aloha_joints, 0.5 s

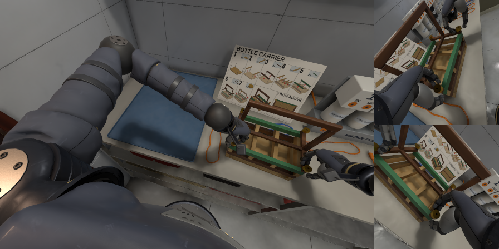R joints 58 80 -79 128 46 -49 46, 442 -291 136, -1 -1 -100, 96 27 -1, 30, tips 15 24 124, 24 69 125, 6 70 125, -10 40 66, -22 39 59. L joints 89 25 -111 118 43 -52 69, 437 -27 136, -1 0 -100, -73 69 0, 31, tips 15 -24 124, 23 -70 125, 6 -70 125, -10 -40 66, -21 -39 59. Torso joints 742. Base. Head 25 55. Camera 116 30 643, 52 24 -82, 42 -91 0
[1.561, 0.444, -1.937, 2.063, 0.752, -0.912, 1.205, 0.32, 0.015, -0.024, 0.124, 0.023, -0.070, 0.125, 0.006, -0.070, 0.125, -0.010, -0.040, 0.066, -0.021, -0.039, 0.059, 1.007, 1.400, -1.374, 2.237, 0.808, -0.858, 0.806, 0.32, 0.015, 0.024, 0.124, 0.024, 0.069, 0.125, 0.006, 0.070, 0.125, -0.010, 0.040, 0.066, -0.022, 0.039, 0.059, 0.742, 0.000, 0.000, 0.000, 0.429, 0.961]

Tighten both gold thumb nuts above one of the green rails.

[1.449, 0.259, -1.834, 2.043, 0.696, -1.526, 1.859, 0.32, 0.015, -0.024, 0.124, 0.024, -0.070, 0.125, 0.006, -0.071, 0.125, -0.010, -0.040, 0.066, -0.021, -0.039, 0.059, 1.069, 1.386, -1.382, 2.001, 1.641, -0.744, -0.470, 0.32, 0.015, 0.024, 0.124, 0.024, 0.069, 0.125, 0.006, 0.070, 0.125, -0.010, 0.040, 0.066, -0.021, 0.039, 0.059, 0.743, 0.000, 0.000, 0.000, 0.431, 0.959]
